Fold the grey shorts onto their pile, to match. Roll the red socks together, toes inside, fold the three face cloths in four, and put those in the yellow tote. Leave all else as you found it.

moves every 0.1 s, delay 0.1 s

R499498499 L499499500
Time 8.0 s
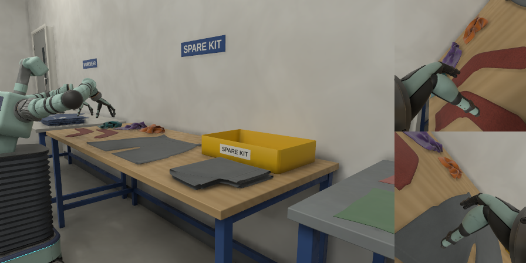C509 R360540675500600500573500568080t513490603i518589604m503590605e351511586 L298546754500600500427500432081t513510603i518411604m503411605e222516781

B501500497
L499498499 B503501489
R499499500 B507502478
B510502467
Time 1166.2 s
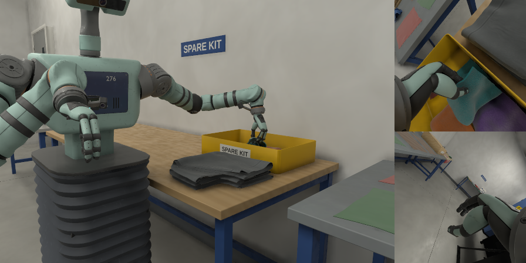C509 R450527378517595474552469420037t513514604i517564605m503564605e378540382 L562556561472592526440462570002t513469604i517455605m503455605e493516585

L504506494493500494500
L504506494493499494500
L503506495493499494500
L503507496493500493500e493521491
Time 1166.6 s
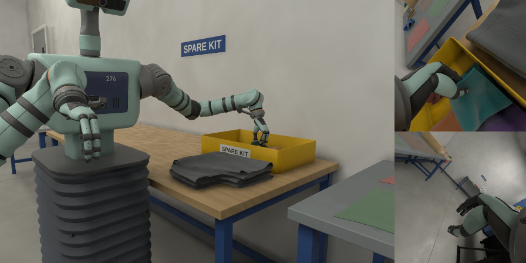C509 R450527378517595474552469420037t513514604i517564605m503564605e378540382 L565559558480597517436474573001t513469604i517455605m503455605e491523583

L502507496492500492500e492523490
L502507496492500492500
L502507497492500493500
L501505497493499494500
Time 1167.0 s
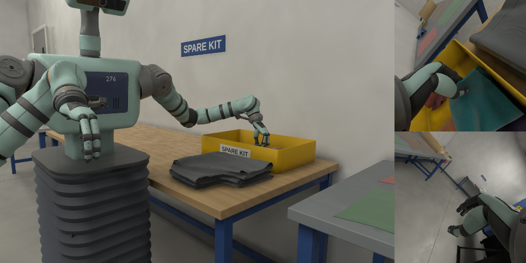C509 R450527378517595474552469420037t513514604i517564605m503564605e378540382 L567563556490599507435488575001t513468604i517455605m503455605e487532579

L500504498496499496500
L499501499498500498500
L499499500
hold
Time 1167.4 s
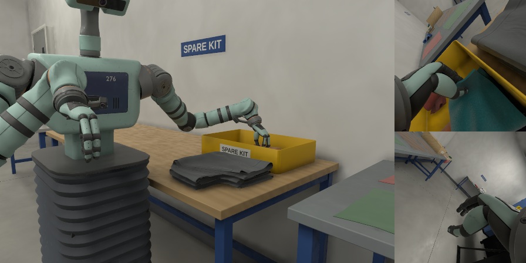C509 R450527378517595474552469420037t513514604i517564605m503564605e378540382 L568565555496600499434498575001t513468604i517455605m503455605e485536576

hold
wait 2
L499499500498500499500
L500500499496500498500
L500501498495499497500
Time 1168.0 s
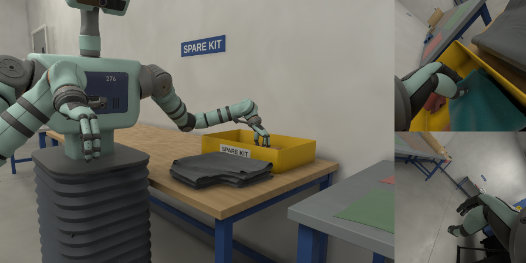C509 R450527378517595474552469420037t513514604i517564605m503564605e378540382 L568565555497600497434500575001t513468604i517455605m503455605e485537576

L500502498493499497500
L500502498492500496500
L501503498492500496500
L501504498493499496500
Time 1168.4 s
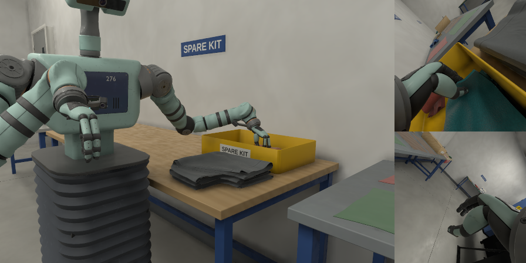C509 R450527378517595474552469420037t513514604i517564605m503564605e378540382 L569567554502599487433511574001t513468604i517455605m503455605e484540574

L500504498493499496500
L500504498493499495500
L499505499494499495500
L500503499495499496500
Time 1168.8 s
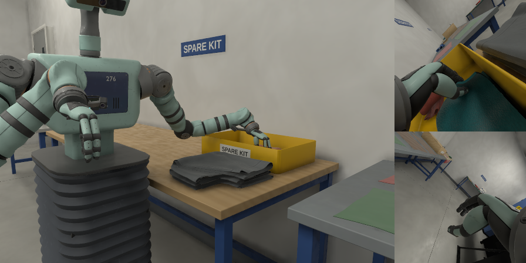C509 R450527378517595474552469420037t513514604i517564605m503564605e378540382 L570570553508597476434523571001t513468604i517455605m503455605e482544570

L500502499496500497500
L499501499
hold
hold
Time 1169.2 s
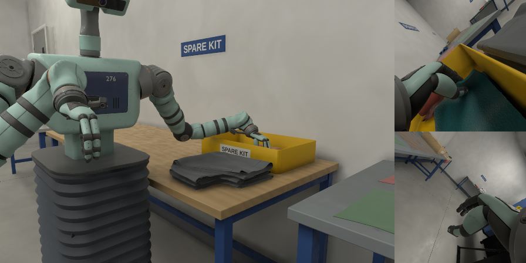C509 R450527378517595474552469420037t513514604i517564605m503564605e378540382 L570571552512595472434529570001t513468604i517455605m503455605e481547568

L499498500
L500497499t501493497i500504498m500499499
L501497498500500501500t500507500i501491500m500488501
L501498497501500501500t500517501i501482500m500482501
L501498498t500520501i501481500m500483500
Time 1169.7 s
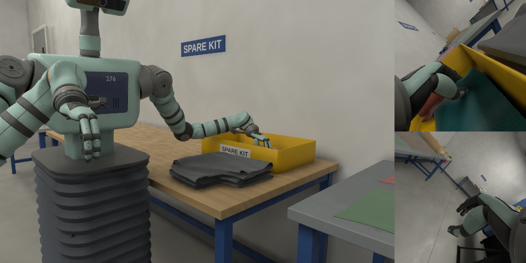C509 R450527378517595474552469420037t513514604i517564605m503564605e378540382 L570571551511595472434528570008t513470604i517450605m503448605e482546568

L501497498t500514501i500487500
L500497498501500501500i500495500
L500497498t500501500m500499500
L501497498e504501497
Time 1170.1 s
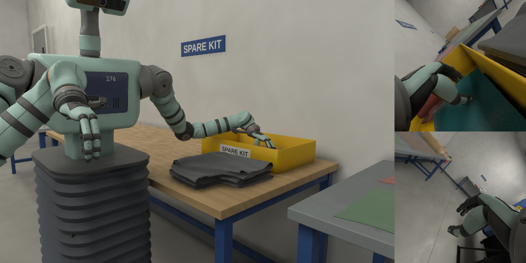C509 R450527378517595474552469420037t513514604i517564605m503564605e378540382 L571571550510596474434526570039t513487605i518435606m503435605e483546568

L501498498e504502496
L501498498501500501500
L500497498
L500497498
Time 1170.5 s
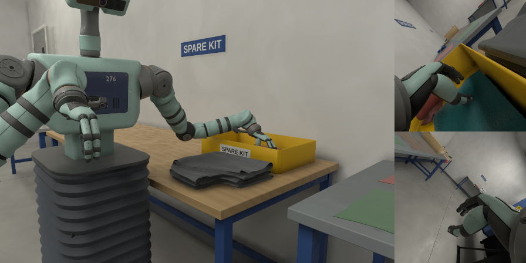C509 R450527377517595474552469420037t513514604i517564605m503564605e378540382 L572570550509596475434525571039t513486605i518435606m503435605e484546568

L500498498501500500500
L500498499
hold
hold
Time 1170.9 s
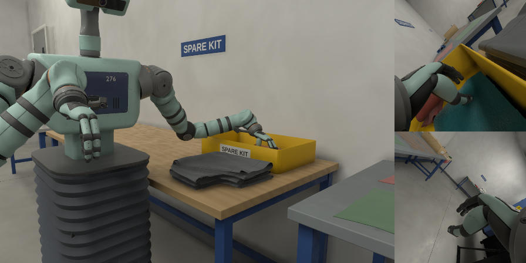C509 R450527378517595474552469420037t513514604i517564605m503564605e378540382 L573570549508597476433524571039t513486605i518435606m503435605e485546568

L499496500500500501500
L499493500501500501500
L499490499502501502500
L500488498504501503500
L502487498507501504500
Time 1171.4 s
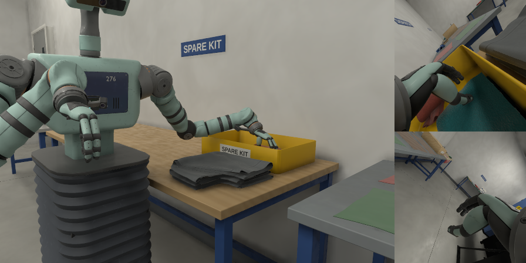C509 R450527378517595474552469420037t513514604i517564605m503564605e378540382 L573568549506597477433521571039t513486605i518435606m503435605e486544569

L504487497509501506500
L506487495510501507500
L508488494511501507500
L509489493511501507500
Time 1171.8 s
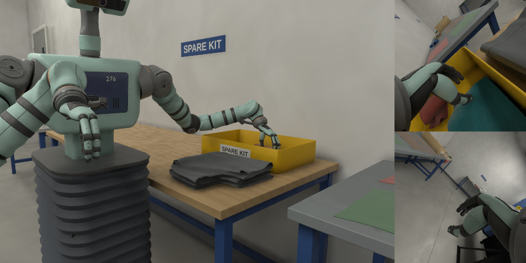C509 R450527378517595474552469420037t513514604i517564605m503564605e378540382 L575564548497599490433506574039t513486605i518435606m503435605e491537572

L510489493511501508500
L511489493511501508500
L511490494512501507500e526481492
L510490494512501507500
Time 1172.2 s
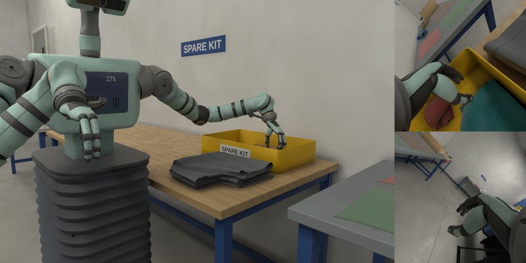C509 R450527378517595474552469420037t513514604i517564605m503564605e378540382 L579560545485599507435485575039t513486605i518435606m503435605e502527573

L510490494511500507500
L510491495511500507500
L510492495511501507500
L511492495511501507500
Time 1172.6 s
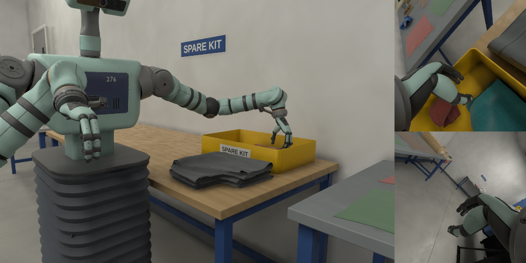C509 R450527377517595474552469420037t513514604i517564605m503564605e379540382 L584557543474594524439465571039t513486605i518435606m503435605e513519568

L511493496511500506500
L509494497509500505500
L507496497506500504500
L503497498503500502500m500496501
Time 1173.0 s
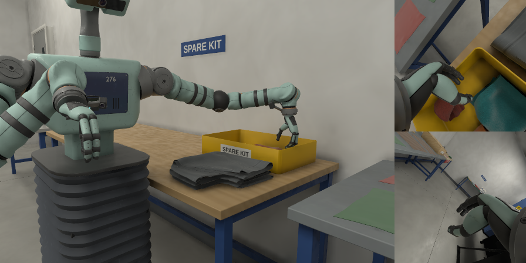C509 R450527377517595474552469420037t513514604i517564605m503564605e379540382 L588554542465585538443448564037t513486605i518435606m503438605e522512559

Lm500495501
L499499500m500495501
hold
Lm500495501
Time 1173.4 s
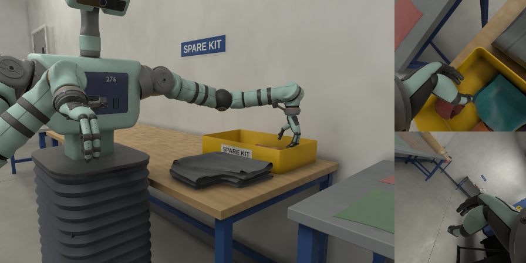C509 R450527378517595474552469420037t513514604i517564605m503564605e379540382 L589553542463584541444445563038t513486605i518435606m504437605e524511557

Lm500495500
Lm500494500
hold
Lm499494500
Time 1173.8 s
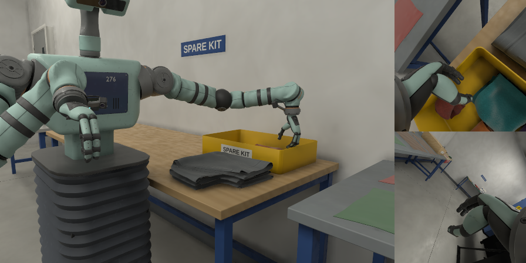C509 R450527378517595474552469420037t513514604i517564605m503564605e379540382 L589553542463584541444445563038t513486605i518435606m504436605e524511557

hold
hold
hold
L499499500
L496499504500499499500m500495501
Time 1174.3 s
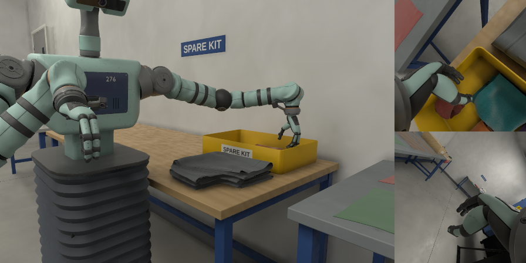C509 R450527377517595474552469420037t513514604i517564605m503564605e379540382 L589553542463584541444445563039t513486605i518435606m503435605e524511557

L493498508499498498500
L490496512499497496500
L487495515499496495500m500503500
L488495514499492494500
